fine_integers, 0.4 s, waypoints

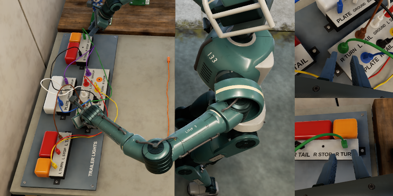R 648 -353 101, 60 9 -79, 18 -98 3, 30. L 609 147 97, 38 -44 -81, -77 -64 -2, 28. Base. Camera 314 802 1214, 2 -56 -83, -100 -5 0
64813,-35258,10055,-29320,-2894,-10035,2970,60915,14685,9714,25065,-11897,8211,2778,0,0,0

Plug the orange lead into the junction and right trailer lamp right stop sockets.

57746,-34101,16536,-31186,-8030,-6122,2965,54847,16620,15524,26538,-15233,4585,2972,-2,0,0
